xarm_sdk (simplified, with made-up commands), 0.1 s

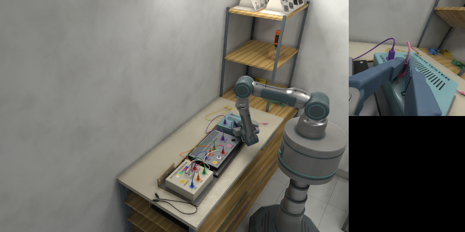R 485 -241 98, 54 -83 -15, -84 -55 2, 8. Base. Camera 348 1556 1325, 26 -79 -55, -95 -30 -2
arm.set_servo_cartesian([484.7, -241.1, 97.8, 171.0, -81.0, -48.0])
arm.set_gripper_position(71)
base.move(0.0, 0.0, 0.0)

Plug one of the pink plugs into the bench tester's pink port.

arm.set_servo_cartesian([484.9, -240.2, 88.0, 171.1, -80.7, -48.0])
arm.set_gripper_position(62)
base.move(0.0, 0.1, 0.0)
